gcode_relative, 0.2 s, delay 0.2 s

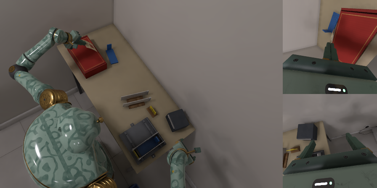R 549 -313 220, 65 -3 -76, -3 -100 1, 100. L 382 588 211, 70 0 -72, -72 0 -70, 0. Base. Camera 126 -219 1250, 34 27 -90, 83 -54 14

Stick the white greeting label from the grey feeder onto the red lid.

T2 G91 G1 X-0.2 Y0.5 Z-5.4 A0.0 B0.0 C0.0 S0.3
